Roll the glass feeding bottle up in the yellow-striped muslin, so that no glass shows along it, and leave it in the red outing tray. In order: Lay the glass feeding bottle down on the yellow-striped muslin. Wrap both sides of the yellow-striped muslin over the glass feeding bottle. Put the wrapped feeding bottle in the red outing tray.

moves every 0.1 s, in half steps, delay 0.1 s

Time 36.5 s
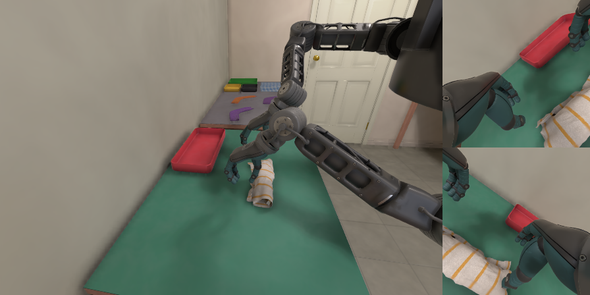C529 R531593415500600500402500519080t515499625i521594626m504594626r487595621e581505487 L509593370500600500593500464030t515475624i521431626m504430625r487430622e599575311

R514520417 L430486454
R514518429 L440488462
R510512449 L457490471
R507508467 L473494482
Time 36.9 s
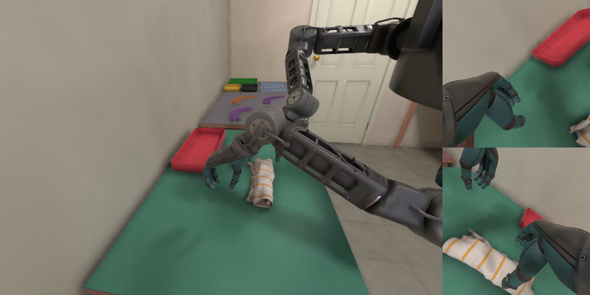C529 R533596400500600500402500519080t515499625i521594626m504594626r487595622e578509476 L496590362500600500593500464030t515475624i521431626m504430625r487430622e593572311

L489500492
hold
R500500502 L500500500
hold
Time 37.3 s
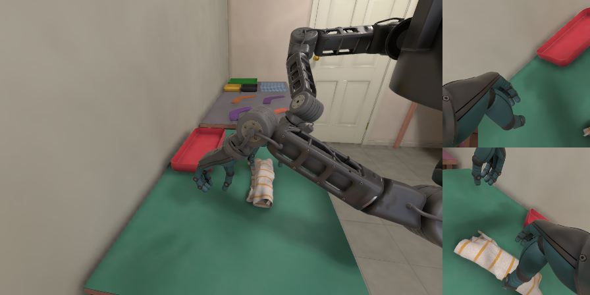C529 R534597396500600500402500519080t515499625i521594626m504594626r487595622e578510473 L493590359500600500593500464030t515475624i521431626m504430625r487430622e591570311

Ri500501500
Rt500498500i501503500m501502500r500495500
Rt500494500i502507500m501505500r500476495
Rt500491499i502508499m502509500r501453475
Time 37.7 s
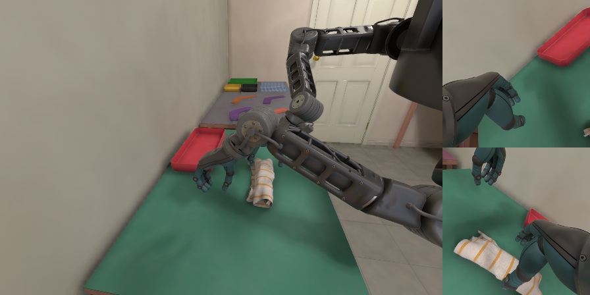C529 R534597396500600500402500519084t515497625i522597626m504595626r488591621e578510473 L493590359500600500593500464030t515475624i521431626m504430625r487430622e591570311

Rt501492498i502507498m502510499r502454452
Rr504474457
Rr501494474
Rt500499500i500501500m500501500
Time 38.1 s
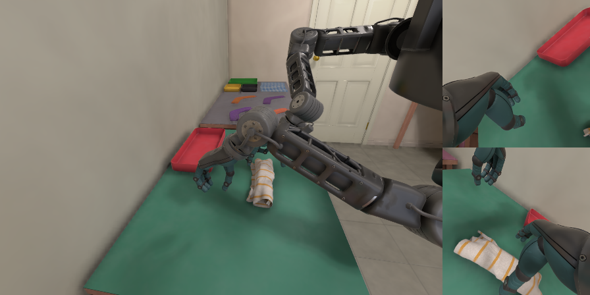C529 R534597396500600500402500519096t515488623i524605624m506606625r490540573e578510473 L493590359500600500593500464030t515475624i521431626m504430625r487430622e591570311

Rr500501495
Rt500504501i500497501m500497500
R500514500t500512501i500485501m500487500r500500499
R498530500500502500500t500514501m500487500
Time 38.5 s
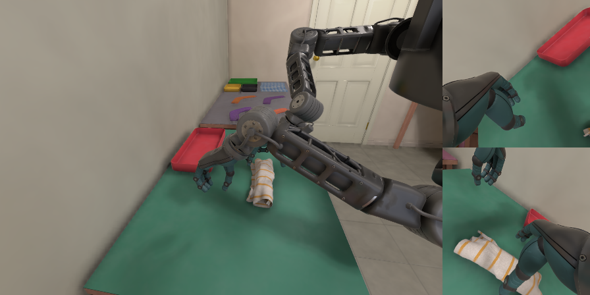C529 R534597396500600500402500519096t515491624i524603625m506604625r490541566e578510473 L493590359500600500593500464030t515475624i521431626m504430625r487430622e591570311

R498544500500504500500t500506500i500495500m500494500
R498548500500504500500t500502500i500499500m500499500
R498550502t500501500m500498500
R498550502500504500500t500502500
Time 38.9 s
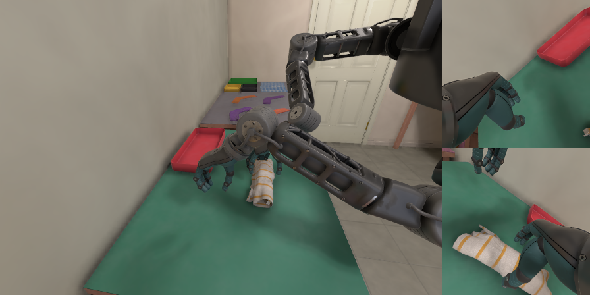C529 R533608396501600500402500522077t515501624i524592625m506594625r490540566e578516470 L493590359500600500593500464030t515475624i521431626m504430625r487430622e591570311

R498544500
R498534500500502502500
R500522500e503522496
Re502514500
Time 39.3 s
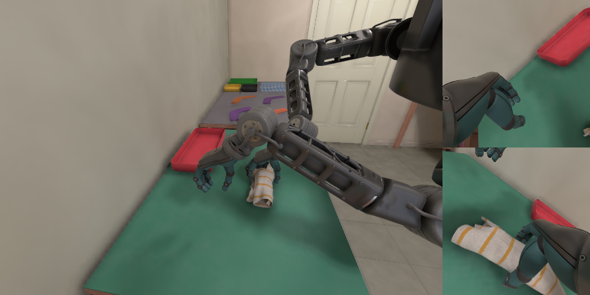C529 R533615396500600500403500523075t515502624i524592625m506592625r490540566e578521468 L493590359500600500593500464030t515475624i521431626m504430625r487430622e591570311

hold
Rt500503500i500498500m500497500
Rt500506500i500495500m500495500
Ri500495500m500495500
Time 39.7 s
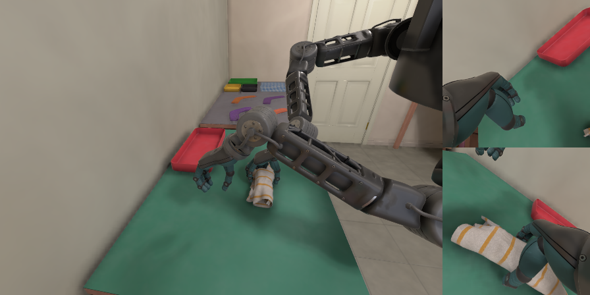C529 R533616396500600500403500523072t515504624i524590625m506590625r490540566e578522468 L493590359500600500593500464030t515475624i521431626m504430625r487430622e591570311

Rt500505500i500495500m500495500
Rt500505500i500495500m500495500
Rt500505500i500495500m500495500
Rt500505500i500495500m500495500
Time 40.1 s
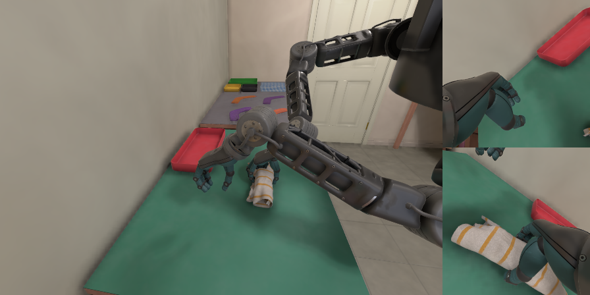C529 R533616396500600500403500523057t515511624i524583625m506583625r490540566e578522468 L493590359500600500593500464030t515475624i521431626m504430625r487430622e591570311

Rt500504500i500495500m500495500
Rt500504500i500495500m500495500
Rt500504500i500495500m500495500
Rt500504500i500495500m500495500
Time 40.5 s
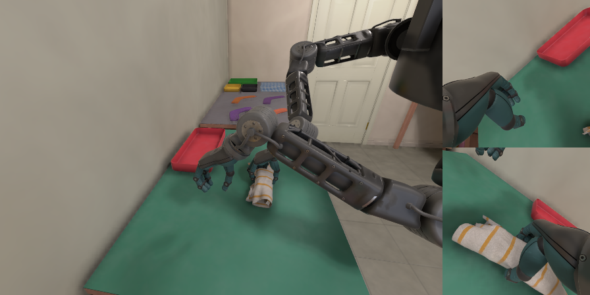C529 R533615396500600500403500523050t515513624i524578625m506578625r490540566e578522468 L493590359500600500593500464030t515475624i521431626m504430625r487430622e591570311

Rt500505500i500495500
Rt500501500i500494500m500495500
Rm500494500
Rt500501500i500494500
Rt500502500i500493499m500494499
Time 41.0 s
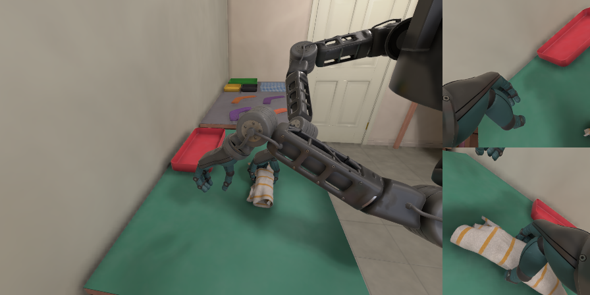C529 R533615396500600500403500523050t515510625i524575626m506575626r490540566e578522468 L493590359500600500593500464030t515475624i521431626m504430625r487430622e591570311

Rt500502500i499492499m500493499
Rt500502500
Rt500502500i499498500m500494500
R500500500t500502500m500494499
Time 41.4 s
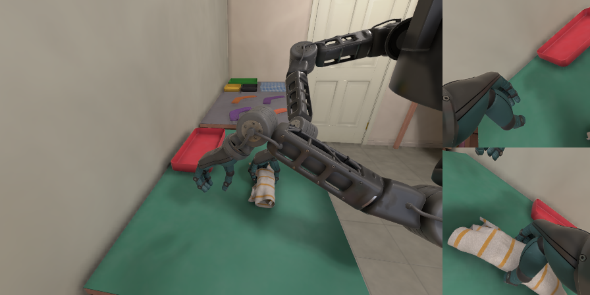C529 R533616396500600500403500523049t515506624i524571626m506571626r490540566e578522468 L493590359500600500593500464030t515475624i521431626m504430625r487430622e591570311

Rt501503500i500498499m500497499
Rt501516499i499492498m500492497r500500498
Rt502529497i499486497m499487495r500500497
R500500500t502536494i498483495m499483493r500500497
Rt502536494r500500497
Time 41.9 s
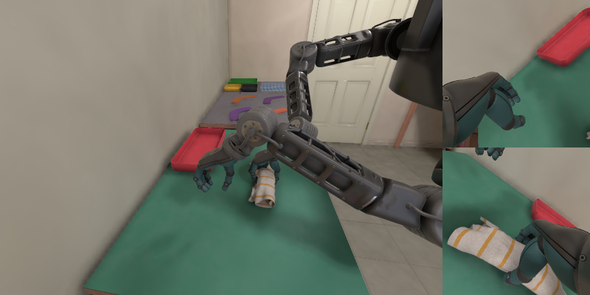C529 R533616396500600500403500523049t515506624i524570626m506570626r490540564e578522468 L493590359500600500593500464030t515475624i521431626m504430625r487430622e591570311

Ri498482495m500483493r500500497
Rr500500497
Rt503537493r500500497
Rm499482493r500501497
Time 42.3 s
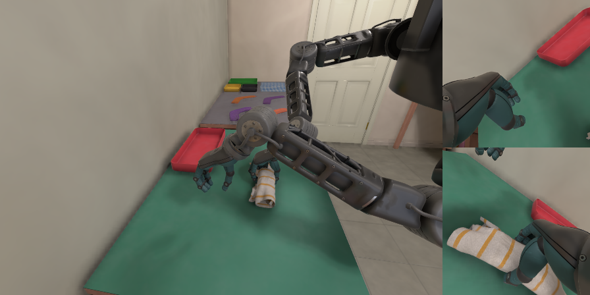C529 R533616396500600500403500523048t514506624i524569625m507570626r490540560e578522468 L493590359500600500593500464030t515475624i521431626m504430625r487430622e591570311

hold
R500482500i497482495r500501498
R500458500t503538493r500501498
R498430502i498481495
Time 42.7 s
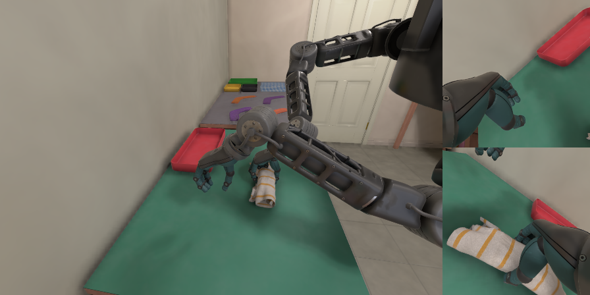C529 R533615396500600500403500523048t515507624i524570626m507570626r490541557e578522468 L493590359500600500593500464030t515475624i521431626m504430625r487430622e591570311

R495408503r500501499
R482408519m499481493
R463424542502500502500r500501500
R447452563503498505500i497481494
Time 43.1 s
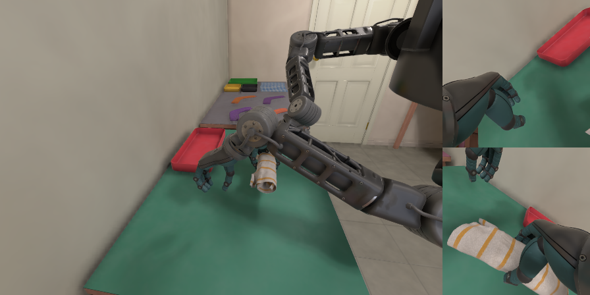C529 R532598398499600500403499523048t514507624i525569626m507570626r490543556e578511473 L493590359500600500593500464030t515475624i521431626m504430625r487430622e591570311

R437478571503498507500
R434496579500498508500
R434500579500498508500
R433500581502498509500
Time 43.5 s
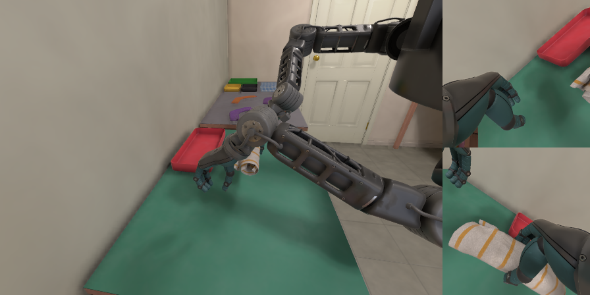C529 R519592412495600501403495522048t514506624i525569626m508570626r490543556e580507483 L493590359500600500593500464030t515475624i521431626m504430625r487430622e591570311

R432498578502498509500
R432498578501498506500
R432498578501498506500
R434500579502498509500
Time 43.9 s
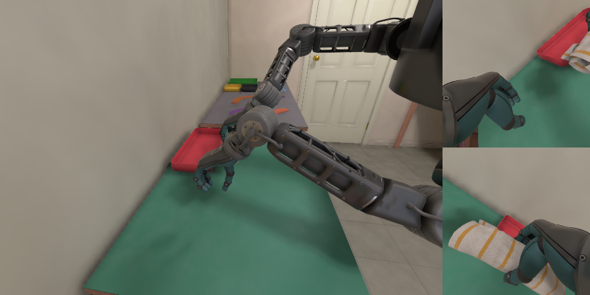C529 R504592429490599502403490521048t514506624i525569626m508570626r490543556e582507490 L493590359500600500593500464030t515475624i521431626m504430625r487430622e591570311

R434500577502498509500
R437504571501498506500
R439508563501498506500
R444514554501500506500
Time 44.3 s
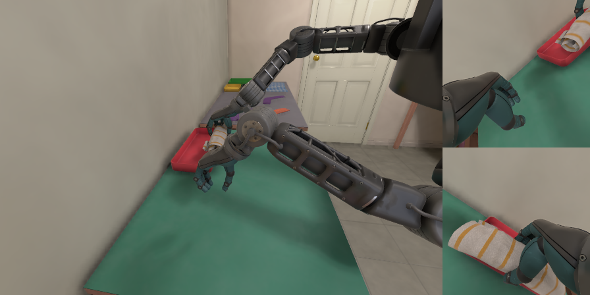C529 R490592445485599503403484519048t514506624i525569626m508570626r490543556e584509494 L493590359500600500593500464030t515475624i521431626m504430625r487430622e591570311

R448518547501500504500
R456516538501500504500
R466512530
R478506516
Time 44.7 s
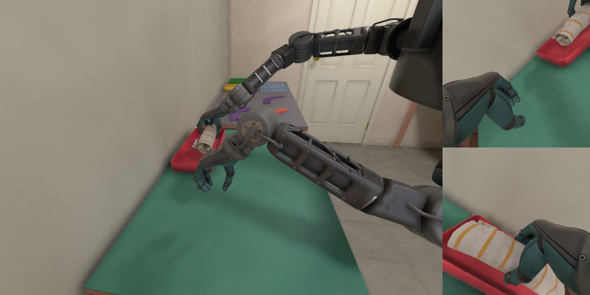C529 R479596456482598504404481518048t514506624i525569626m508570626r490543556e583514492 L493590359500600500593500464030t515475624i521431626m504430625r487430622e591570311

R491502506
R498498502
hold
hold
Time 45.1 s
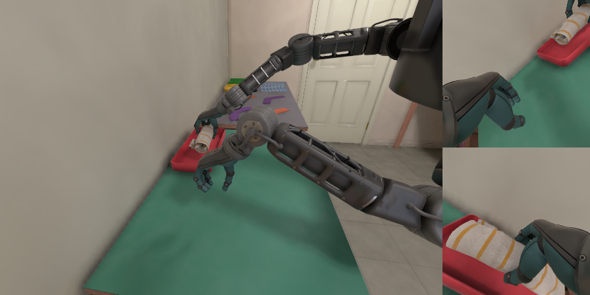C529 R476597458481598504404481518048t514506624i525569626m508570626r490543556e582515490 L493590359500600500593500464030t515475624i521431626m504430625r487430622e591570311

R489514502
R480528506
R476538506500498500500
R476538506
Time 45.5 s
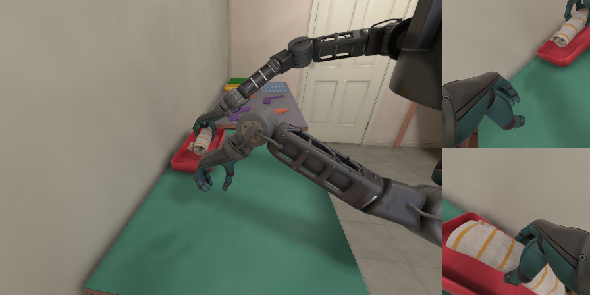C529 R474601459481598504404481518048t514506624i525569626m508570626r490543556e582518488 L493590359500600500593500464030t515475624i521431626m504430625r487430622e591570311

R479540504
R483538503
R489534502
R494528501
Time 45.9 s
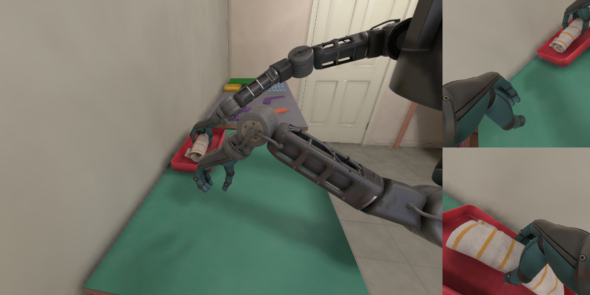C529 R470610459481598503403481518048t514506624i525569626m508570626r490543556e581527479 L493590359500600500593500464030t515475624i521431626m504430625r487430622e591570311

R496520501
R498514500
hold
hold
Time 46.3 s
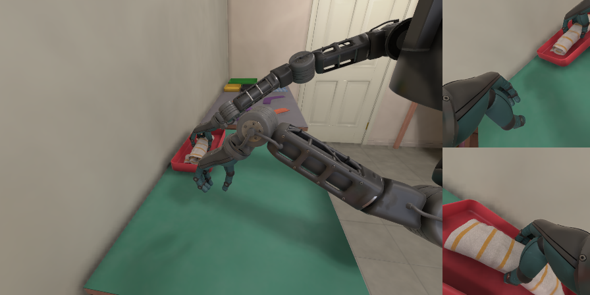C529 R469614459481598503404480518048t514506624i525569626m508570626r490543556e581531474 L493590359500600500593500464030t515475624i521431626m504430625r487430622e591570311

hold
R500498500
hold
R500500500
hold
L500500500
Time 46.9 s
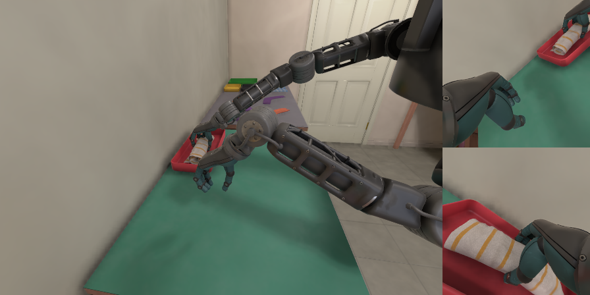C529 R469614459481598503404481518048t514506624i525569626m508570626r490543556e581531474 L493590359500600500593500464030t515475624i521431626m504430625r487430622e591570311

R500498500
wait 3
R500500500t503537493i497483495m498482493
Rt502526497i498493498m498493497r500499503
Rt501510500i499508500m499508499r500497507
Rt501502500i499515499m499514499r500499506
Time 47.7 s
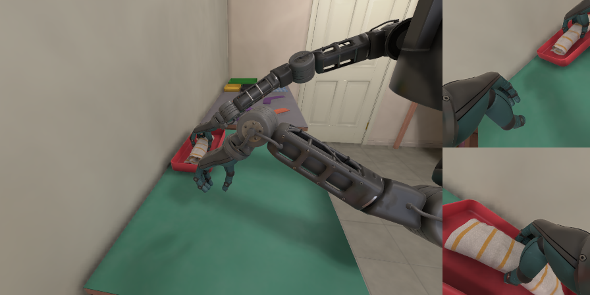C529 R469614459481598503404480518048t514507624i524570626m507570626r490543557e581531474 L493590359500600500593500464030t515475624i521431626m504430625r487430622e591570311

Ri500514499m500513499r500499506
Rt500497500r500499504
Ri500502500m500502500r500499503
hold
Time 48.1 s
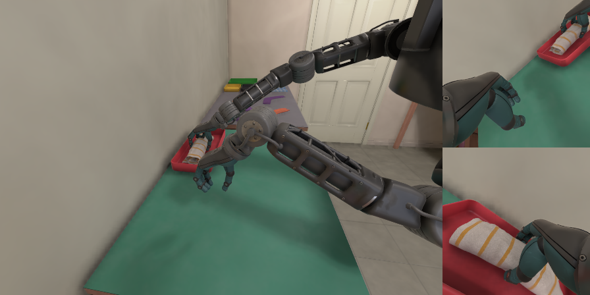C529 R469613459481598503404480518062t515509624i524586625m506586625r490540566e581531475 L493590359500600500593500464030t515475624i521431626m504430625r487430622e591570311

R500492500
R500470500
R500446502
R500428502
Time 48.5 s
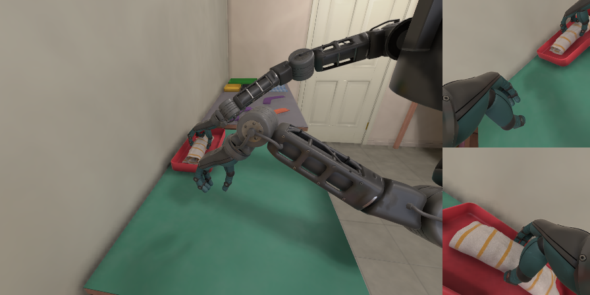C529 R469609459481598503404480518062t515508624i524586625m506585625r490540566e581529476 L493590359500600500593500464030t515475624i521431626m504430625r487430622e591570311

R509420498t500491500i500509500m500509500
R526416493t500486500i500514500m500514500
R547420491
R563432490
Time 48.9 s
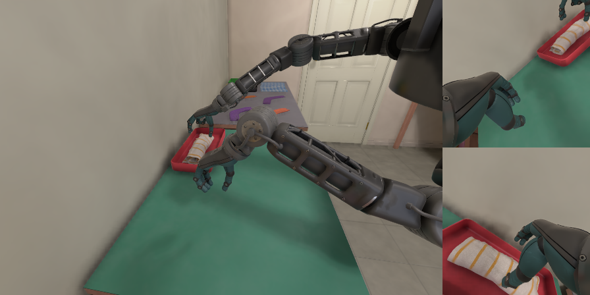C529 R474591458480598504404480518087t515496624i524598625m506598625r490540566e583512491 L493590359500600500593500464030t515475624i521431626m504430625r487430622e591570311

R567448489
R555464488
R536478491
R517490495
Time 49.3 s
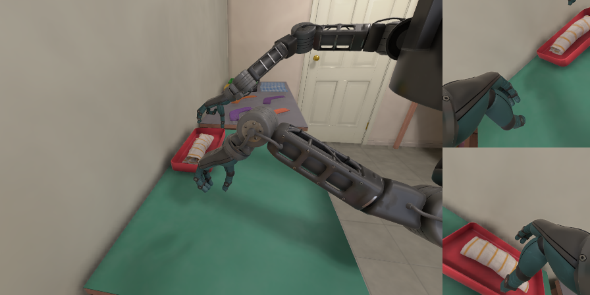C529 R486582456480598504404480518090t515494624i524599625m506599625r490540566e587504501 L493590359500600500593500464030t515475624i521431626m504430625r487430622e591570311

R504498499500500500500
hold
hold
R500500500
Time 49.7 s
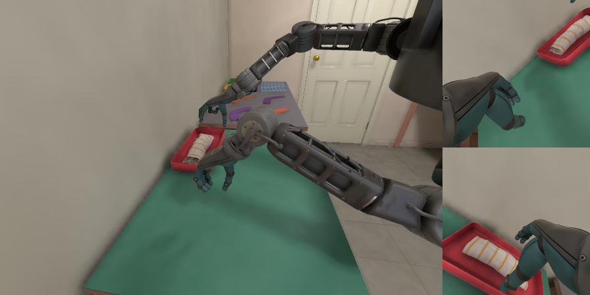C529 R486582456480598504404480518090t515494624i524599625m506599625r490540566e587504501 L493590359500600500593500464030t515475624i521431626m504430625r487430622e591570311

hold
hold
hold
hold
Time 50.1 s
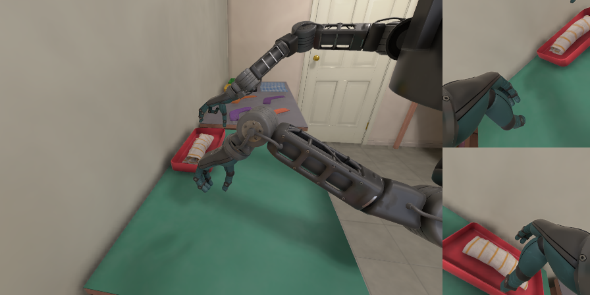C529 R486582456480598504404480518090t515494624i524599625m506599625r490540566e587504501 L493590359500600500593500464030t515475624i521431626m504430625r487430622e591570311

hold
hold
hold
hold
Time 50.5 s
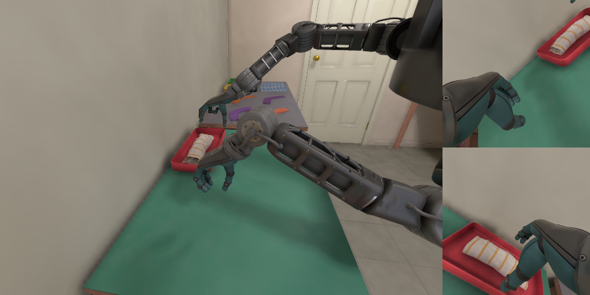C529 R486582456480598504404480518090t515494624i524599625m506599625r490540566e587504501 L493590359500600500593500464030t515475624i521431626m504430625r487430622e591570311

done
